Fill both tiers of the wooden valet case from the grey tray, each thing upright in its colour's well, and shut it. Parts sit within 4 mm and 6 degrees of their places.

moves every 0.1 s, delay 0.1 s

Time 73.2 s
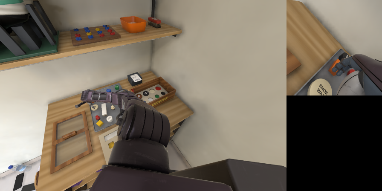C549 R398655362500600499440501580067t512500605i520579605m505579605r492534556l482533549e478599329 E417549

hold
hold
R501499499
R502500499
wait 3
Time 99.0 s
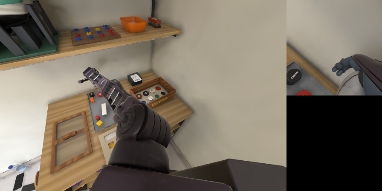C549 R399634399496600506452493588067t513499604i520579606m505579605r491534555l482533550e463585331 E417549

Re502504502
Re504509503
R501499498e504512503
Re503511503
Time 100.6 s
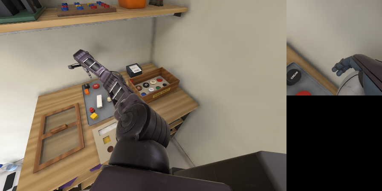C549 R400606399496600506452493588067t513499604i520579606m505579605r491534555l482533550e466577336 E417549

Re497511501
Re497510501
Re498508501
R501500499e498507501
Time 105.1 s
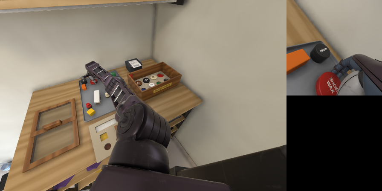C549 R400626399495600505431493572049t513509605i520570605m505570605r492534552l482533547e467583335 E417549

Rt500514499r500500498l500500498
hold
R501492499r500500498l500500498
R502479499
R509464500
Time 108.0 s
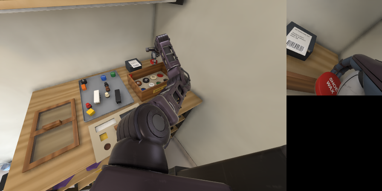C549 R522593418500600505493495600049t513508605i520570605m506570605r492535548l482535543e541576333 E417549

R536539505
R524548502
R512550501
R503543500
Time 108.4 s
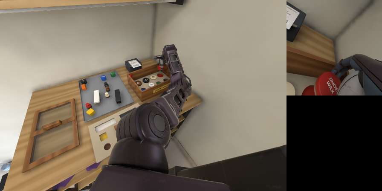C549 R536609420500600505499495600049t513508605i520570605m506570605r492535548l482535543e542580330 E417549

R500533499
R499519498
hold
R498501499
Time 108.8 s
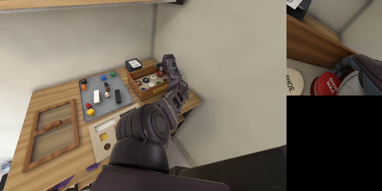C549 R537621420501600505499495600049t513508605i520570605m506570605r492535548l482535543e541585328 E417549

hold
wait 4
R497498499
hold
hold
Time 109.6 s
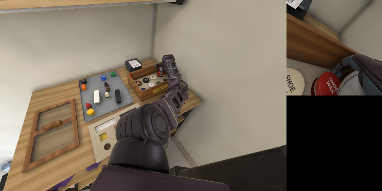C549 R536621420501600505499495600049t513508605i520570605m506570605r492535548l482535543e541586328 E417549

hold
R499504499499500500500
R500508499t500511499i499496500m500495500r500501499
R500507499499500501500t500504500i500499500m500498500r500501500
Rt500499500i500501500m500501500r500499500
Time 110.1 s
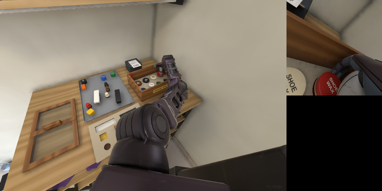C549 R536622420501600504499496600049t513508605i520570605m506570605r492535547l482535543e540586328 E417549

Rt500497500i500503500m500503500r500499500
Rt500495500i500505500m500505500
Ri500505500m500505500r500500503l500499501
Ri500503500r500499503l500498505
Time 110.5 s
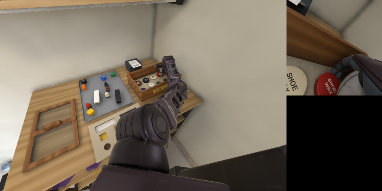C549 R536623420500600504499496600056t513505605i520573605m506573606r492535547l482535543e540586329 E417549

Rr500499506l500499503
hold
Rl500500501
Rr500500502
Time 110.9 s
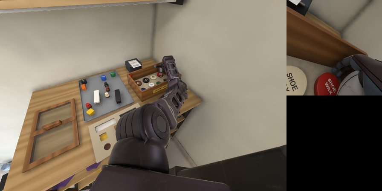C549 R536623420500600504499496600061t513502605i520576605m506576605r492534553l482533546e540586329 E417549

hold
Rl501500501
Rl501500503
R499493499l501499502
R499481499l500500501
R498467499
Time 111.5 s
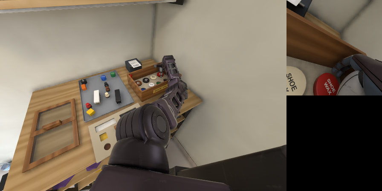C549 R536622420500600504499496600062t512502605i520576605m506576605r492534555l482533550e540586328 E417549

R498455498
R499451498t500504500i500496500m500496500l500500501
R499451499
R498458499t500501500i500501500m499500500
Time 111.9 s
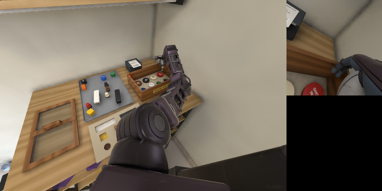C549 R536605420500600504499496600058t513504605i520574605m506574605r492534555l482533550e542580330 E417549

R498467499t500504500i500498500m500498500l500500499
R498478499t500501500i500499500m500499500l500500499
Rt500503500i500498500m500497500
R499497499t500499500m500499500
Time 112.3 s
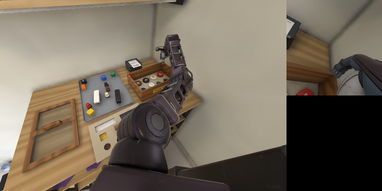C549 R536593420499600504499496600053t513507605i520573606m505572605r492534555l482533550e542574332 E417549

Rl500500501
Rt500499500
hold
hold
hold
R499500499
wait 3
R496499499500500499500
R485500502500497499500
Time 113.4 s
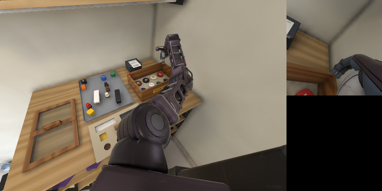C549 R536593420500600504499496600053t513506605i520572606m505572605r492534555l482533550e542573332 E417549

R464500506502493498500
R439499510503487496500
R414496511505482495500
R396493507507478494500
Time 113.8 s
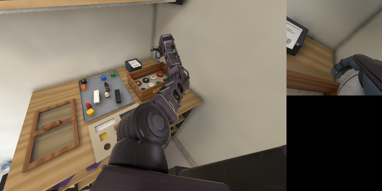C549 R524594423502600506490494599053t513506605i520572606m505572605r492534555l482533550e538573335 E417549

R385489500509475494500
R382486491510474494500
R387484483510474494500
R400484477510476494500e465483514
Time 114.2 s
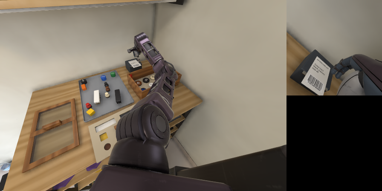C549 R482590424507598518459486590053t513506605i520572606m505572605r492534555l482533550e525570342 E417549

R416485475509479495500e469485510
R434487476508482496500e476487507
R455491481505487497500e484489504
R475495487503493498500
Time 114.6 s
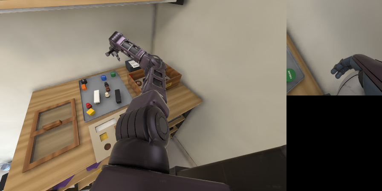C549 R448584416508594533434480573053t513506605i520572606m505572605r492534555l482533550e513564347 E417549

R489497494
hold
hold
hold
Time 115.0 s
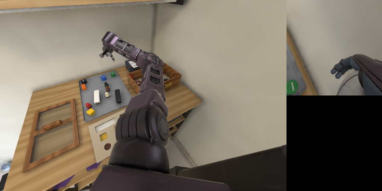C549 R442583414508593536429480568053t513506605i520572606m505572605r492534555l482533550e510562347 E417549

hold
hold
R501499498
hold
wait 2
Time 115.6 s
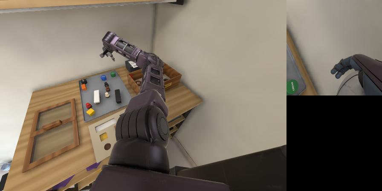C549 R442583413508593536429480568053t513506605i520572606m505572605r492534555l482533550e511562347 E417549

B501501500
B509507500
R499499499500499500500 B521516500
R496499497 B532524499
B538528499
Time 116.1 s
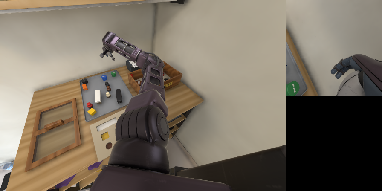C549 R441583413507593535429480568053t513506605i520572606m505572605r492534555l482533550e508562346 E417549

B537528500
B529522500
B517513500
hold
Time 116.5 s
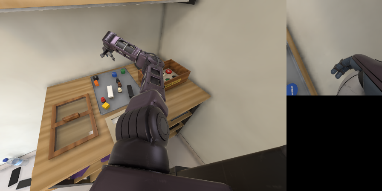C549 R443583414508593536429480567053t513506605i520572606m505572605r492534555l482533550e512562348 E417549

hold
hold
hold
hold
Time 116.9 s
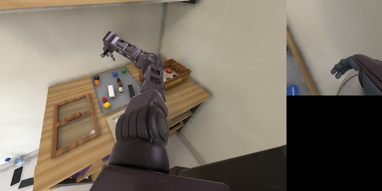C549 R442583414507593535429480567053t513506605i520572606m505572605r492534555l482533550e510562347 E417549

hold
hold
hold
hold
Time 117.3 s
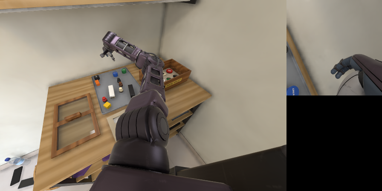C549 R442583413507593535429480567053t513506605i520572606m505572605r492534555l482533550e511562347 E417549

R501501500
R504503503
R507507506500501500500e499509499
R508511509500502500500e498512498
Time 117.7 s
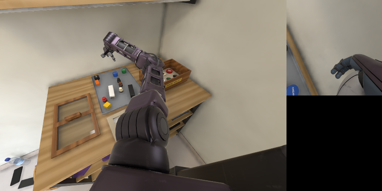C549 R443584415507593535429480567053t513506605i520572606m505572605r492534555l482533550e511563347 E417549

R508515510e497514498
R508520511e496515498
R505525510e493520497
R500528508500499499500e488522496
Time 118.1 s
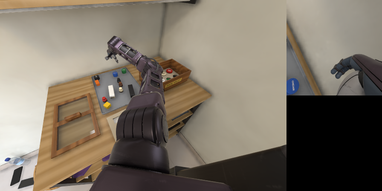C549 R446591419508593535430480569053t513506605i520572606m505572605r492534555l482533550e510568346 E417549

R493531505500498498500e483522496
R485532501500497498500e478522495
R476531497500495498500e474520495
R468527494500493498500e469518493
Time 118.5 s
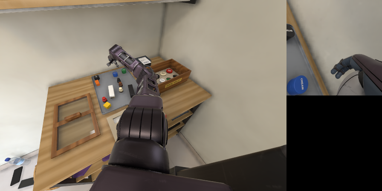C549 R443603421509593535428482567053t513506605i520572606m505572605r492534555l482533550e504577345 E417549

R461522491501491498500e465514493
R455515488502490498500e463510492
R452508485504490498500
R451501485505490498500
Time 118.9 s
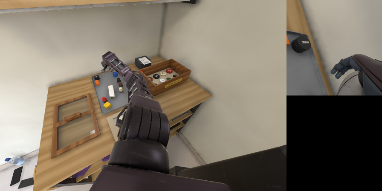C549 R427611418508593537420484557053t513506605i520572606m505572605r492534555l482533550e491582342 E417549

R454495485505490499500
R458491486505491499500
R464489487505492499500
R471489489505493499500
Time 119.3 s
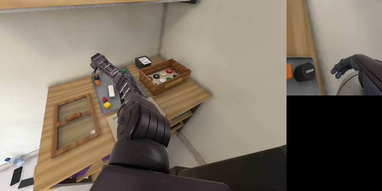C549 R410610413505590544413482545053t513506605i520572606m505572605r492534555l482533550e478582339 E417549

R479490492504495500500
R488493495502497500500
R495496497
hold
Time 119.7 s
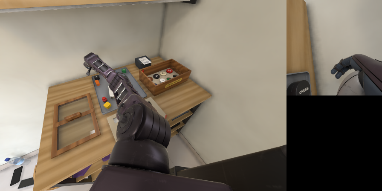C549 R402606411503588548410481539053t513506605i520572606m505572605r492534555l482533550e472581338 E417549

hold
hold
hold
R501499499
R502499499
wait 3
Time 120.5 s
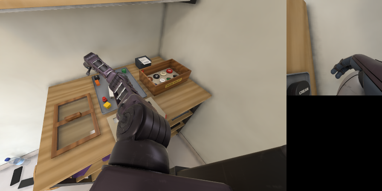C549 R402606411503588548410481539053t513506605i520572606m505572605r492534555l482533550e472580338 E417549

R501511498
R501524498501500500500
R502535498
R501536498
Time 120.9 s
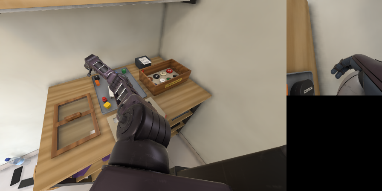C549 R402611411503587548410481539053t513506605i520572606m505572605r492534555l482533550e472582337 E417549

R501531498
R501524498
R501514498
hold
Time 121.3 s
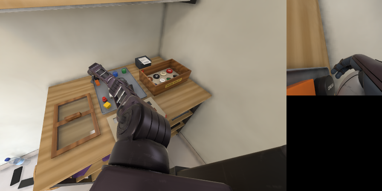C549 R402623410503587549410481539053t513506605i520572606m505572605r492534555l482533550e471586335 E417549

hold
Rt500503500i500496500m500495500
hold
Rt500504500i500496500m500495500
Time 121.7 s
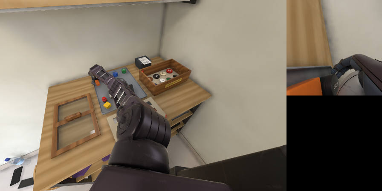C549 R402625410503587549410481539052t513507605i520571606m505570606r492534555l482533550e470586334 E417549

Rt500503500i500495500m500494500
Rt500504500i500495500
Rt500504500i500495500m500494500
Rt500499500i500494500m500499500
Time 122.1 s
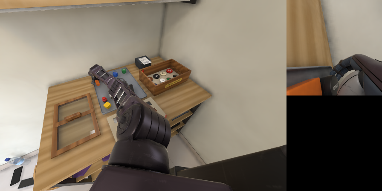C549 R402625410503587549410481539041t513511605i520565606m505564606r492534555l482533550e470586334 E417549

Ri500494500
Rt500500499i500499499m500498499
Rt500508499i499498499m500496499l500500499
Rt501514498i499497499m500494498r500500498l501500498
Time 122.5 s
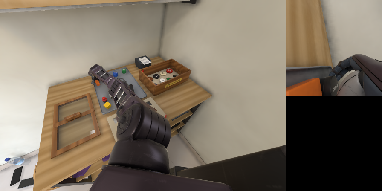C549 R402625410503587549410481539040t513509605i520560606m505562606r492534555l482533550e470586334 E417549

Rt501516498i499494499m500493498
Rt501514498r500500497l501500498
Rt501514498i500492499m499492498l500500498
Rr500500498l500500498
Ri499493499r500500498l500500498
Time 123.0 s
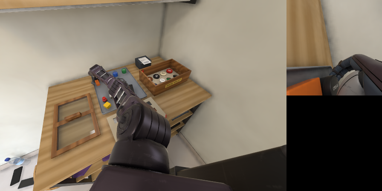C549 R402625410503587549410481539036t513512604i520561605m505561605r492534552l482533547e470586334 E417549

hold
Rr500500498l500501498
R501491499t500513499i500494499m500493498r500500498
R502478499l500501498
R506463499r499501499
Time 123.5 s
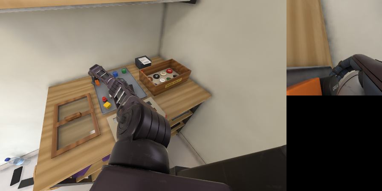C549 R402624410503587549410481539036t513512604i520560605m505561605r492533549l482534545e471586335 E417549

R513452499t500513498
R524449499500502500500
R537454500500506500500t500514498i499494499r500501499l500501499
R547466500500510500500t500515498
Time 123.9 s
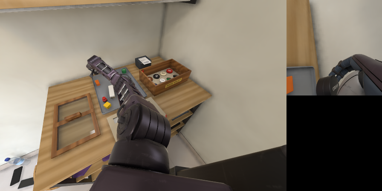C549 R407608411503587549410481540036t513512605i520560605m505561605r491534548l482534544e478583339 E417549

R555477501500512500500i499493499r500501499
R558487501500512499500r500501499
R560493501500512499500t501515498
R560496501500512500500
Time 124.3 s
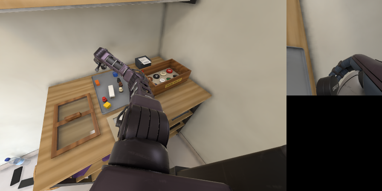C549 R427598411510587548417481552036t512512605i520560606m505561605r492535547l482535543e496581343 E417549

R561498502500512500500
R562498502500512499500
R563499502500513499500
R562498502500513499500
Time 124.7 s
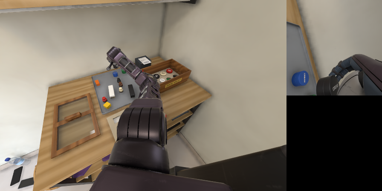C549 R450597412517587546425480564036t512512605i520560606m505561605r492536547l482535543e510588340 E417549

R562499502500512499500e528509488
R562499502499512499500e536499490
R562499502499512499500e542490491
R562499502500512499500e544485490
